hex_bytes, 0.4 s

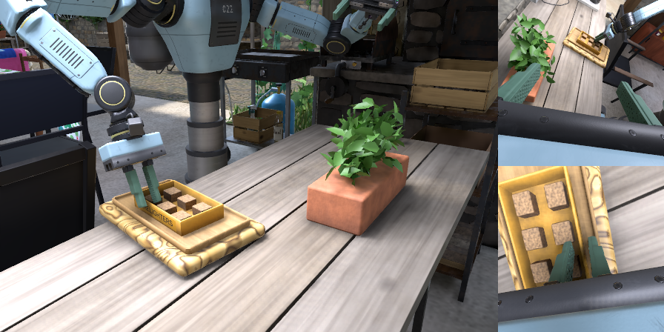R -200 338 704, 29 91 -30, -72 0 -69, 22. L 276 21 1072, -58 47 -67, -81 -21 55, 110. Camera 409, 0 36 93, 100 1 0

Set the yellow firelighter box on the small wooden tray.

87C7C05F2800800800CD3800800800800800800000
